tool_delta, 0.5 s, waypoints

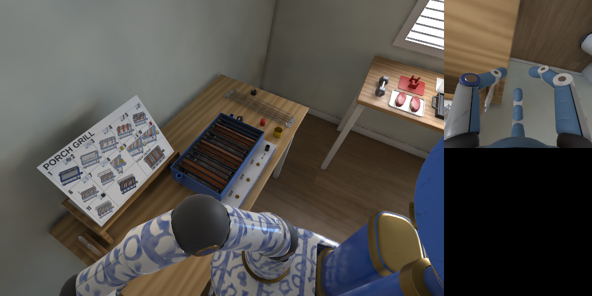R -309 835 104, -14 99 7, -74 -6 -67, 44, tips 0 -30 146, 26 15 147, -26 15 146. Base. Camera 1020, 2 77 63, 100 -3 0

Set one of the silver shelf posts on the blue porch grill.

R302490527497491561501t500500500i501500499m499500500 B500500500
